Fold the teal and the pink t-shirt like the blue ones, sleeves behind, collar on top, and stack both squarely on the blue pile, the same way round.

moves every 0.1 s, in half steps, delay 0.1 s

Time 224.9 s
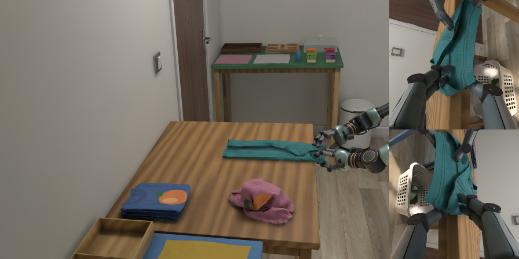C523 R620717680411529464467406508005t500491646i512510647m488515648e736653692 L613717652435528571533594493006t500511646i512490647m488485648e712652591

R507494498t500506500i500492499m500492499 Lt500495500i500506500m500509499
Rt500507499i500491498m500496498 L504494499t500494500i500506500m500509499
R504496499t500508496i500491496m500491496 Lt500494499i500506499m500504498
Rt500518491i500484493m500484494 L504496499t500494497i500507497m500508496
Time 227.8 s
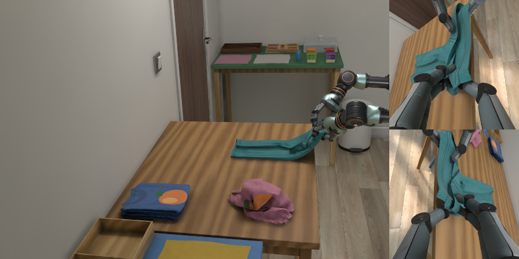C523 R618689680441566454420442518000t500494647i512508649m488508647e731651692 L612690653467566567580558482000t500504645i512496648m488494646e708651593

R491466502494500477500 L491466502494500479500
R491468502494500477500 L493466502494500479500
R489466503496500478500 L491466502494500477500
R489464503496500478500 L489466503494500477500
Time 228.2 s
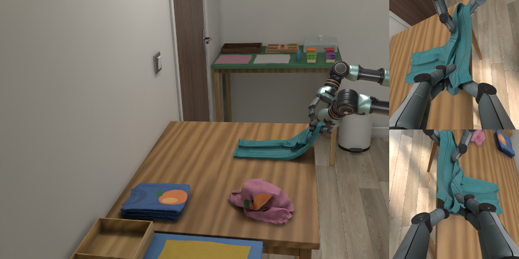C523 R616683681452574452412456520000t500494647i512508649m488508647e722647694 L610683653478573564588544480000t500504645i512496648m488494646e700646595

R487464502496500478500 L487464502494500477500
R486464504494500477500 L484464504494500479500
R484466504496500480500 L484466504494500479500
R484470504495500482500 L484470504495500482500
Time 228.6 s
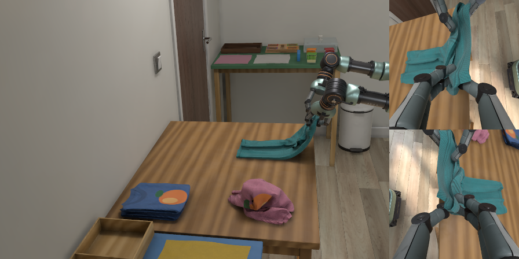C523 R613677682464578449407471521000t500494647i512508649m488508647e712640697 L606677654490579561593529479000t500504645i512496648m488494646e689639597

R487474502496500486500 L489474503496500486500
R493480502497500491500 L493480502497500489500
R498488501499500496500 L498488501
R502494501 L501494498
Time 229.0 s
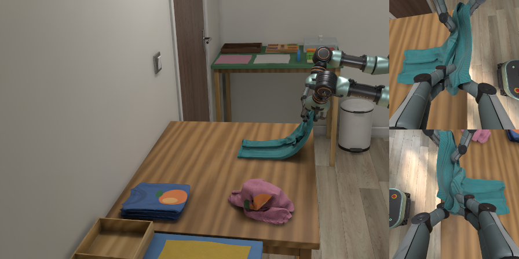C523 R611673682470580448405479521000t500494647i512508649m488508647e707635699 L604673655496580559595521478000t500504645i512496648m488494646e684634598

hold
R502496499500500500500
hold
hold
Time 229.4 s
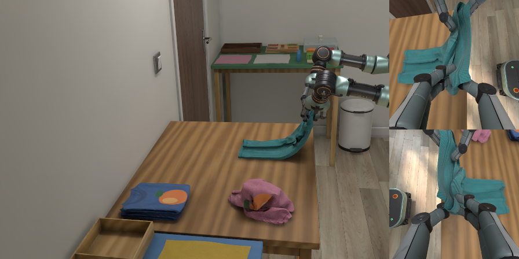C523 R611673682471580448405479521000t500494647i512508649m488508647e706634699 L604673654496580560595521478000t500504645i512496648m488494646e683634598

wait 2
R502500499 L502498499
R502510499e498508501 L502510499e496508499
R504526499e498526501 L502526499e496526501
R504542501e498540501 L502542499e496540501
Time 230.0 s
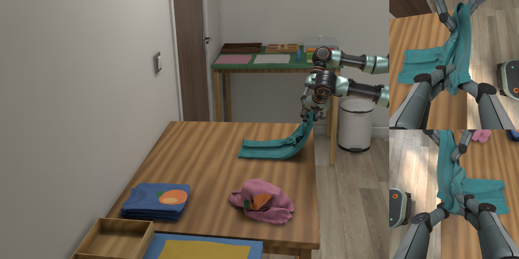C523 R611675682471580448405479521000t500494647i512508649m488508647e706637699 L604675654496580560595521478000t500504645i512496648m488494646e683636598

R502544501e495542503 L502544501e496542501
R500536500e496536501 L502536501e496538501
R502520499e496524501 L504520499e496524501
L504504499
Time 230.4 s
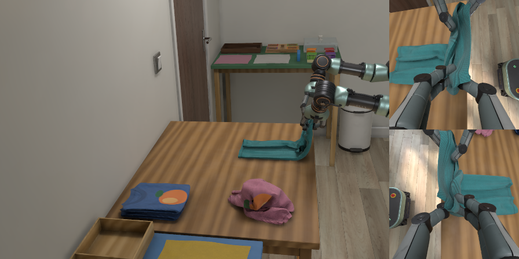C523 R610684682471580448405479521000t500494647i512508649m488508647e706645699 L604684655496580559595521478000t500504645i512496648m488494646e683645598

hold
hold
hold
hold
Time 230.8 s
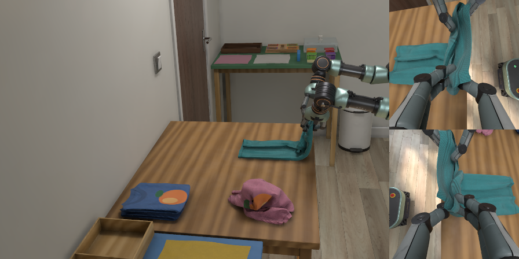C523 R611684682471580448405479521000t500494647i512508649m488508647e706645699 L604684655496580560595521478000t500504645i512496648m488494646e683645598

B501500500
B507500500
B518500500
B531500500
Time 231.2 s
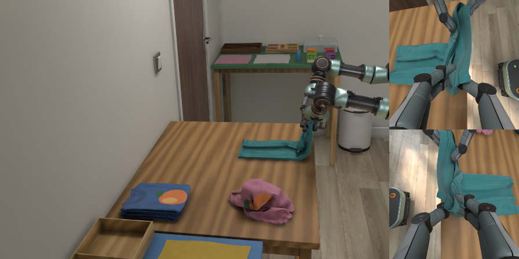C523 R610683682470580448405479521000t500494647i512508649m488508647e703645699 L603683655496580560595521478000t500504645i512496648m488494646e680645599

B542499500
B550499500
B555499500
B556499499
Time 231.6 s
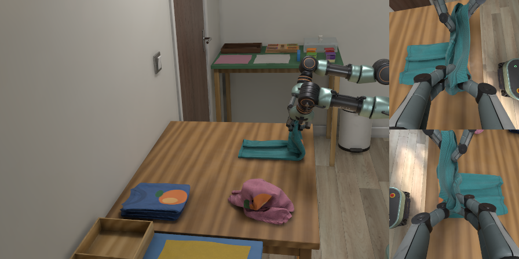C523 R591684687471580448405479522000t500494647i512508649m488508647e684645704 L585684659496580559595521478000t500504645i512496648m488494646e661644603

B553499499
B549499500
B541500500
B531500500
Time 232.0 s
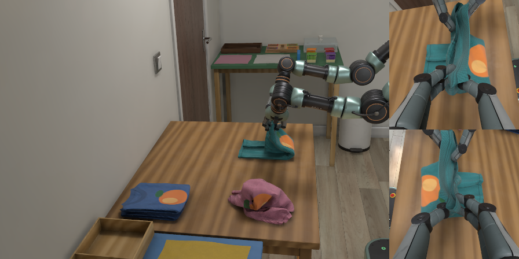C523 R571684692471580448405479522000t500494647i512508649m488508647e665646709 L564684664496580559595521478000t500504645i512496648m488494646e642645608

B519500500
hold
hold
hold
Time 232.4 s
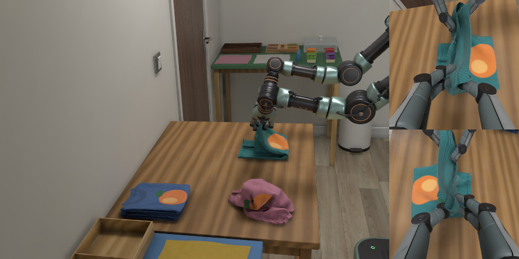C523 R563684693471580448405479522000t500494647i512508649m488508647e660646710 L557684666496580559595520478000t500504645i512496648m488494646e637645609

hold
hold
hold
hold
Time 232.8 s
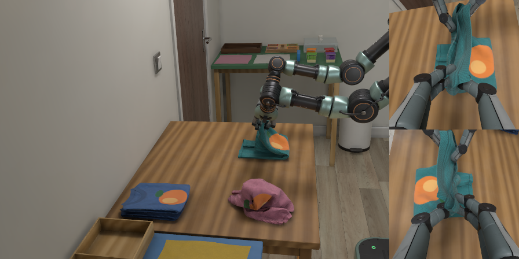C523 R564684693471580448405479522000t500494647i512508649m488508647e660645710 L558684666496580560595521478000t500504645i512496648m488494646e637645609

hold
hold
hold
hold
